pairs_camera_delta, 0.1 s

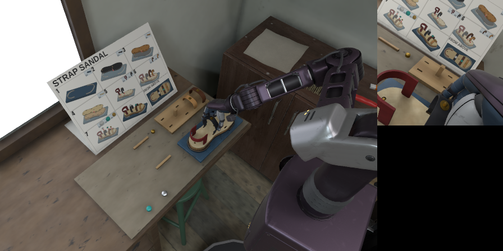R 78 -12 1076, -18 69 70, -74 -56 37, 40, tips 12 3 105, 13 74 108, 5 38 53, -8 35 47, -18 35 43. Base. Camera 960, 3 -58 -81

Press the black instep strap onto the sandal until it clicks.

position x=-1 y=+0 z=+0 rotation rx=-0.5 ry=+0.0 rz=+0.6 grip=-15 thumb thumb_x=+2 thumb_y=+27 thumb_z=-3 index index_x=+0 index_y=-16 index_z=+0 middle middle_x=+0 middle_y=+0 middle_z=+0 ring ring_x=+0 ring_y=+0 ring_z=+0 little little_x=+0 little_y=+0 little_z=+0 | base forward=+0 left=+0 turn_left=+0.0
